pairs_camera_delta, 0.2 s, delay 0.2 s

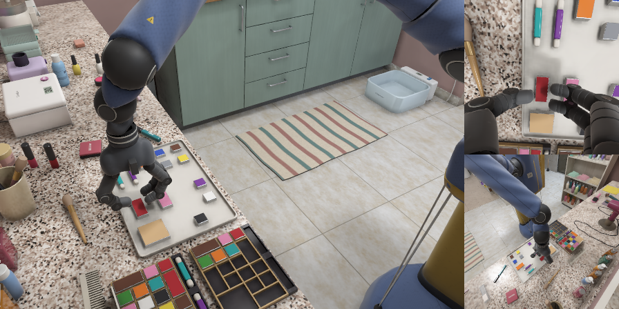R -218 107 864, 0 77 63, 87 -30 38, 25, tips 0 -24 159, 15 23 160, -15 23 160. Base. Camera 667, 0 -77 -64

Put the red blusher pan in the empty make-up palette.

position x=+0 y=+10 z=+9 rotation rx=+0.0 ry=+0.0 rz=+0.0 grip=+1 thumb thumb_x=+0 thumb_y=+0 thumb_z=+0 index index_x=+0 index_y=+0 index_z=+0 middle middle_x=+0 middle_y=+0 middle_z=+0 | base forward=+0 left=+0 turn_left=+0.0
